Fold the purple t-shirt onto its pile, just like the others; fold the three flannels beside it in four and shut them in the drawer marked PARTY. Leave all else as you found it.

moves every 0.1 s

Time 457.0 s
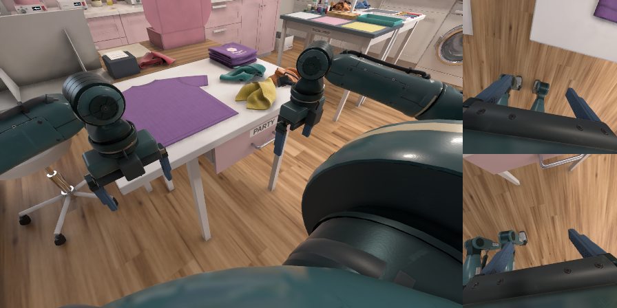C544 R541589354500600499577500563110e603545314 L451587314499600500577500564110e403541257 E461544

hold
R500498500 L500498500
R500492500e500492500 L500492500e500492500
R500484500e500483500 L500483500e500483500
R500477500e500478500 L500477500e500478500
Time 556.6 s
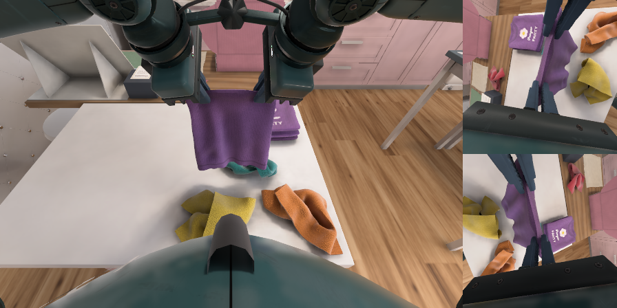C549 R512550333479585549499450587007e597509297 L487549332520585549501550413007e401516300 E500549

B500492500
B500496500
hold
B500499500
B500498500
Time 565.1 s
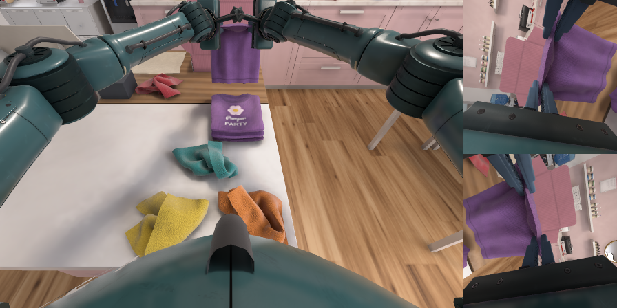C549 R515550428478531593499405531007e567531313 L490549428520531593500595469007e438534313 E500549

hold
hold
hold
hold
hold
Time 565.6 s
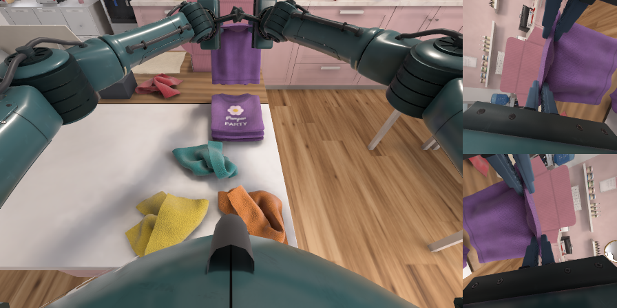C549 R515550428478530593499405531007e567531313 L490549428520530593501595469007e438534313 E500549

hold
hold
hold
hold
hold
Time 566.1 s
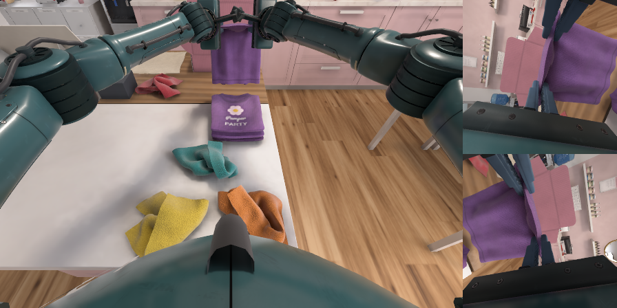C549 R515550428478530593499405531007e567531313 L490549428520530593501595469007e438534313 E500549

hold
hold
hold
hold
hold
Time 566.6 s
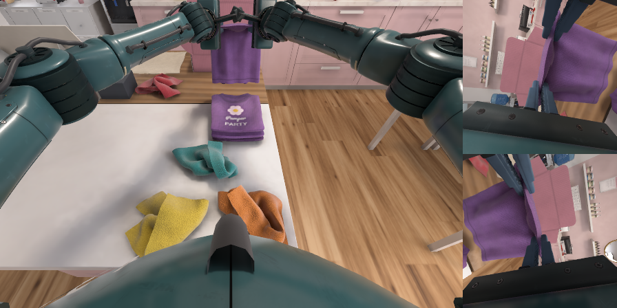C549 R515550428478530593499405531007e567531313 L490549428520530593501595469007e438534313 E500549

hold
hold
hold
hold
hold
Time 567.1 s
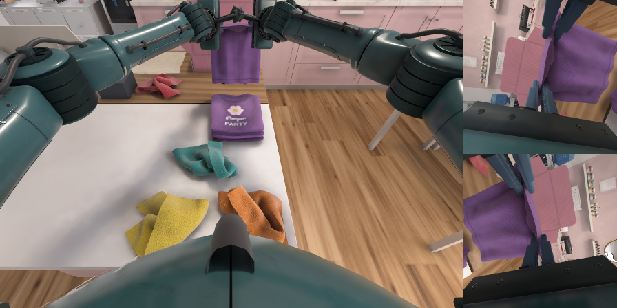C549 R515550428478530593499405531007e567531313 L490549428520530593501595469007e438534313 E500549

hold
R500501500 L500500500
R500506500 L500505500
R500511500 L500511500
R500515500 L500515500e499505499
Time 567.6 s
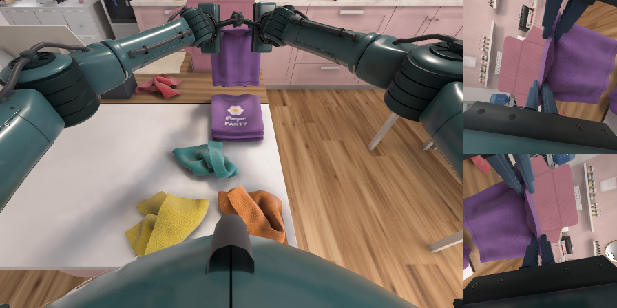C549 R515553428478531593499405531007e567532313 L490552428520530593501595469007e438535313 E500549

R500516499 L500516499e499505500
R500515497500500501500 L500516497
R501516495 L500516494499500500500
R501514489499500500500 L500514488498500500500
R500513482498500500500 L500514482498500500500
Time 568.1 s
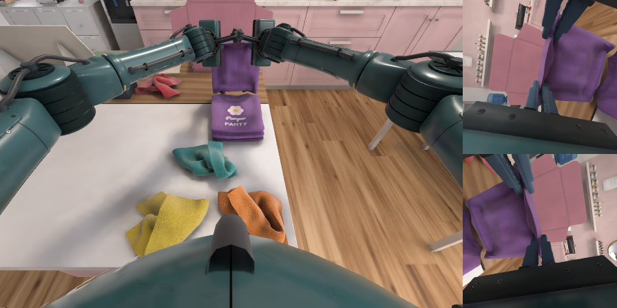C549 R515561424478532592500405532007e570537313 L490561424520532593501594467007e435539313 E500549

R500513478497500500500 L500513478498500500500
R500513477497500500500e518502496 L500513478497500500500
R501514477497500500500e517502496 L500514477497500500500
R501514477497500500500e517504495 L500514476497500500500
R500515477496500499500e516504494 L500514476496500500500
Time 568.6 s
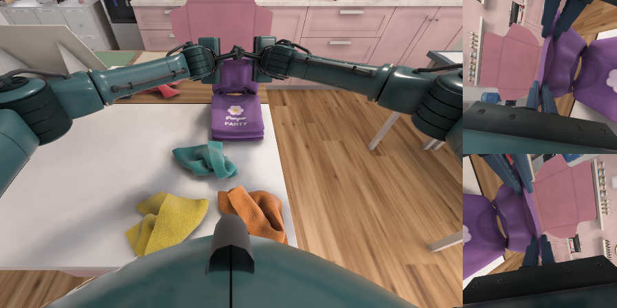C549 R515568411478537590500407538007e580539310 L490568411520537591501593462007e424542311 E500549

R500513477496500500500e512503496 L500513478496500500500
R500515477496500500500 L500515478496500500500
R500516479496500500500 L500517479496500501500
R500518480496500500500 L500518480496500500500
R500518481496500500500 L500518480496500500500
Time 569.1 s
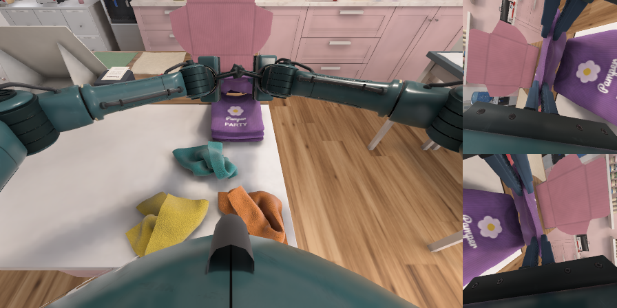C549 R515578399478543587500410545007e587543307 L490577399520544588501589455007e418546309 E500549

R501517483495500500500 L501517482496500500500
R500517483495500500500 L501517483495500500500
R500516484496500499500 L500516484496500500500
R500515486497500499500 L499514486497500500500
R500514487497500500500 L500514487496500500500e497501499
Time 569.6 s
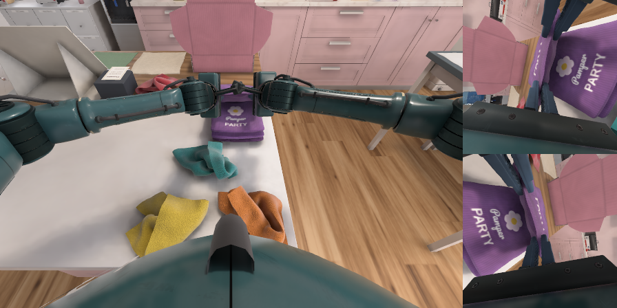C549 R515587391479550584499414551007e590546306 L490586390520550584501586449007e415550307 E500549

R500513488497500501500 L500513488496500500500
R500511490497500500500 L500511490497500500500
R501509492497500500500e502500499 L500510491
R500506495e501498500 L500506495499500500500
hold
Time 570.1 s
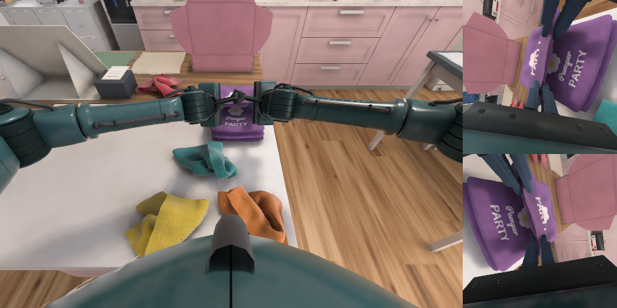C549 R515591387478553582500416555007e591546305 L490590386520553582501584446007e414550306 E500549

hold
hold
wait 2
R500504496499500500500 L500504496498500500500
R500508492498500500500 L500508492497500500500
R501511489497500500500 L500511489497500500500
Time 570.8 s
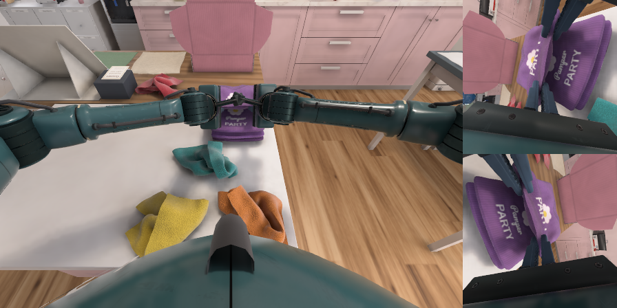C549 R515593384478555581500417556007e592547304 L490592384520555581501583444007e413551306 E500549

R500512488497500500500 L500512488497500500500
R500513487497500500500 L500513487496500500500
R500513487497500499500 L500513487496500500500
R500511489497500500500 L500512488497500500500
R500509492497500500500 L500509491498500500500
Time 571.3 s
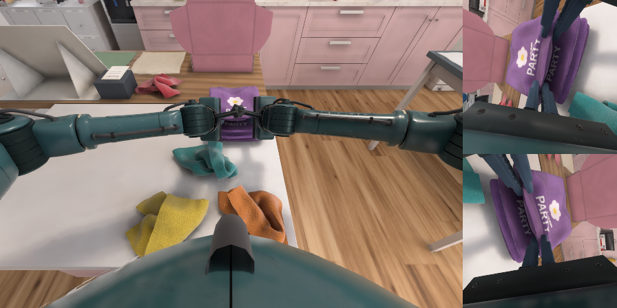C549 R515599378478559578499420560007e593549303 L490598378520559578501579439007e412554305 E500549

R500505495 L500505495
hold
hold
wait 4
R500499497499500500500 L500500497498500500500
R500499495498500500511 L500499495497500500511
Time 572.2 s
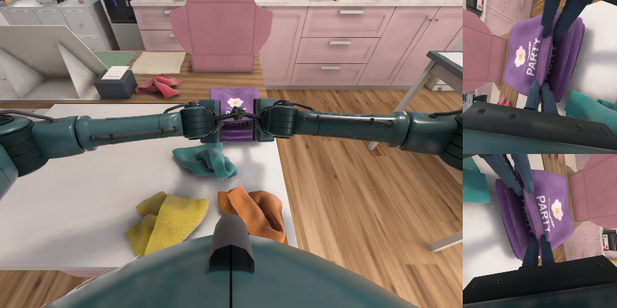C549 R515600376478561576499422562007e593550303 L490599376520561577501578438007e412554304 E500549

R500497498 L500497497
R500495502499500500522 L500495502499500500523
R500494504 L500495504
R500495504 L500496504
R500497503 L500497503
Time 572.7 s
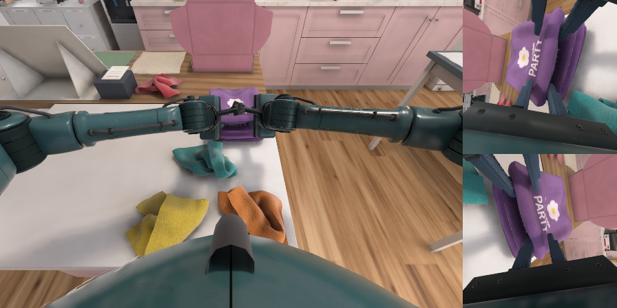C549 R515598377478562576499423563030e593548303 L490597377520562576501577437030e412552305 E500549

R500499500 L500498500
R501499493 L498498493
R503498486 L496498486
R505497480 L495497481
R507497478e513496493 L494496479e488496495
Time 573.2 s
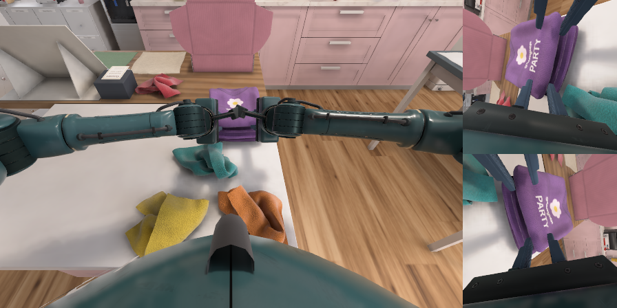C549 R517597371478562576499423563030e596548302 L489596370520562576501577437030e408552303 E500549

R509496478495502502500 L492495479495498499500
R512493479490505503503 L489493479490495497504
R514491478486506504500 L488491480486494495500
R515489478484507505500 L486490480484493495505
R519487479483507505500 L484487481484492495500
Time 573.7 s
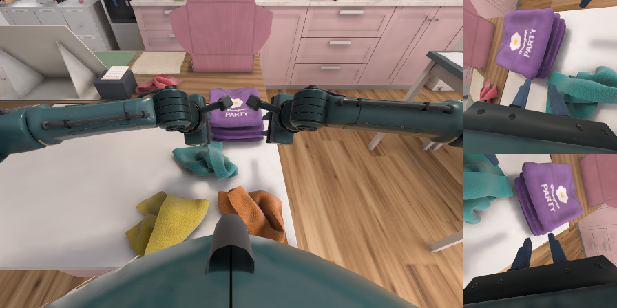C549 R524592359481576563512438578033e604542297 L482591359518576563513561422036e402548301 E500549

R521485481483507505504 L482486482484492495500
R522484483484507505500 L480484485484493495500
R522483485485507505500 L480483487484494495503
R523483487486507504500 L481484490486494495500
R522484490487506504503 L482485493487494496500
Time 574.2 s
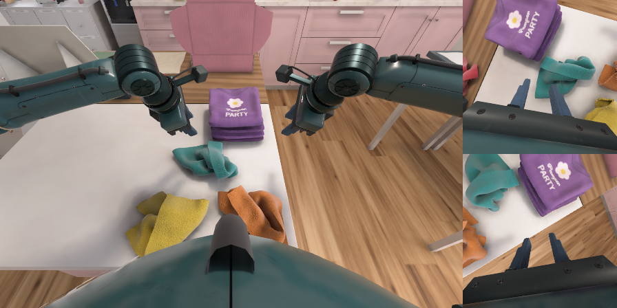C549 R536583350480588542527464589040e612536291 L472582352519589542529536411039e394542297 E500549

R519486493489504503500 L483487495489495497500
R516488495491503503500 L486488497491496497500
R509492498495502502500 L492493498
R503497500498501500500
hold
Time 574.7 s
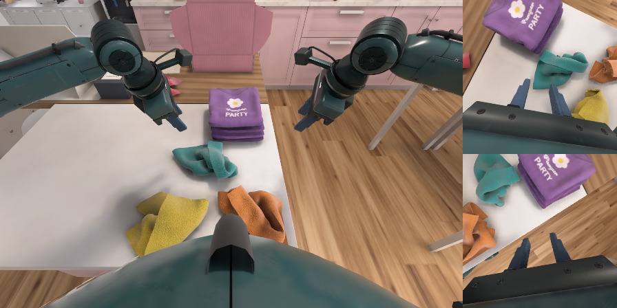C549 R542578349479592533532475591040e615533287 L467578350521592534534525409039e391539295 E500549

hold
hold
hold
B499502500
B499505500
B498509500
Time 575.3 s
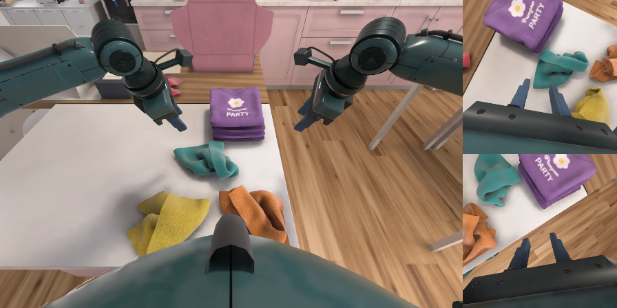C549 R542578349479592533532475591040e615533288 L467578350521592534534526409039e391539295 E500549

B496513500
B495516500
B494519500
B494522501
B493526501
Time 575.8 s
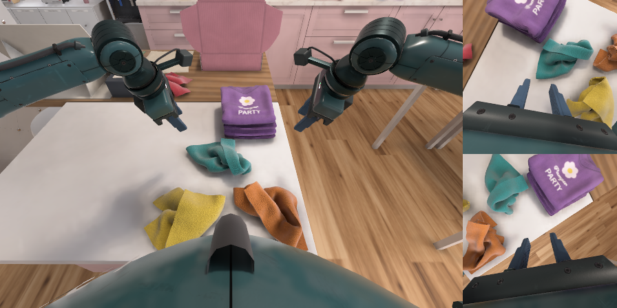C549 R542578349479592533532475591040e615533288 L467578350521592534534526409039e391539295 E500549

B492528500
B491531500
B491533501
B490535501
B490536500
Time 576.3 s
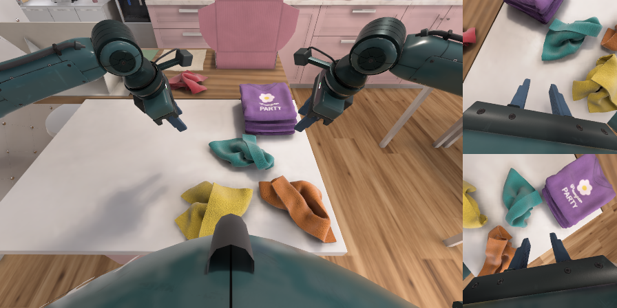C549 R542578349479592533532475591040e617533288 L467578350521592534534526409039e394539295 E500549

B489537500
B489537501
B489538501
B490538500
B489538500
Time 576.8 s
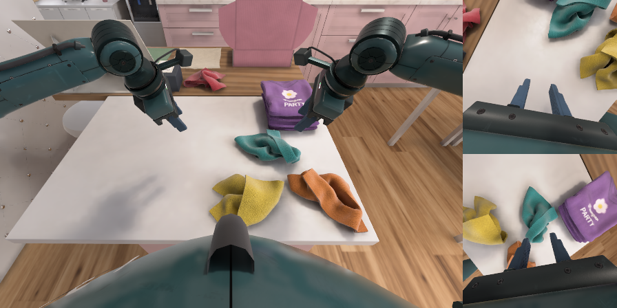C549 R542578349479592533532475591040e617533288 L467578350521592534534526409039e394540295 E500549

B489537501
B489537501
B490535500
B491534500
B491532501
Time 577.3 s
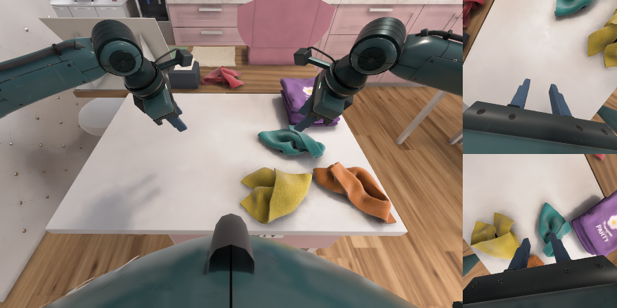C549 R542578349479592533532475591040e617533288 L467578350521592534534526409039e393540295 E500549

B492529501
B492527500
B493524500
B494521500
B495517500
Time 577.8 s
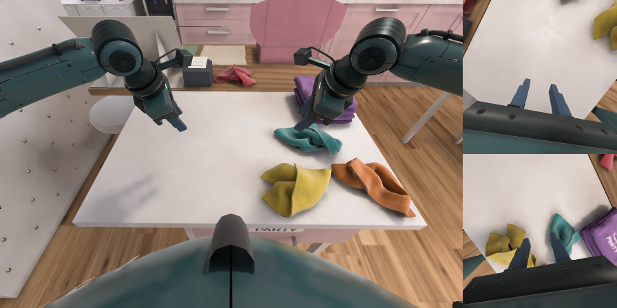C549 R542578349479592533532475591040e615533288 L467578350521592534534526409039e392540295 E500549

B496514500
B497511500
B498507500
B499503500
hold
